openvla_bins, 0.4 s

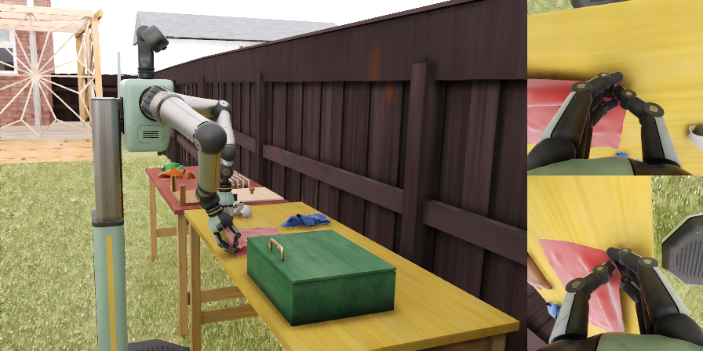R -117 271 1859, 41 89 22, -90 43 -8, 0, tips 0 -9 146, 23 -3 145, 0 8 149, -23 -2 146. L -169 211 2175, 0 99 15, -16 -15 97, 0, tips 0 6 144, 23 2 145, 0 -9 149, -23 0 145. Base. Camera 634, 1 -98 -18

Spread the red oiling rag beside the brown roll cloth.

124 133 128 129 128 127 0 128 128 128 128 128 128 128 128 128 128 128 128 124 134 128 127 128 129 0 128 128 128 128 128 128 128 128 128 128 128 128 128 128 128
